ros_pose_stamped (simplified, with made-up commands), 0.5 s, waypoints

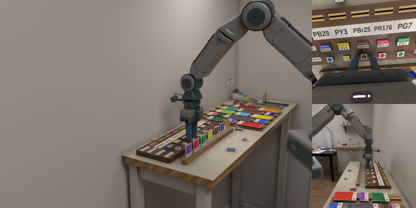R 512 -241 18, 0 0 -100, -64 -77 0, 32. Base. Camera 756 1027 491, -8 -96 -25, -100 9 -2
pose: {position: {x: 0.5120, y: -0.2405, z: 0.0182}, orientation: {x: -0.940, y: 0.341, z: 0.000, w: 0.002}}
gripper: {position: 0.0316}
base: {forward: 0.0000, left: 0.0000, turn_left: 0.000}

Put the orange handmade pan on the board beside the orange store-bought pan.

pose: {position: {x: 0.6382, y: -0.2937, z: 0.0271}, orientation: {x: -0.929, y: 0.339, z: -0.142, w: -0.049}}
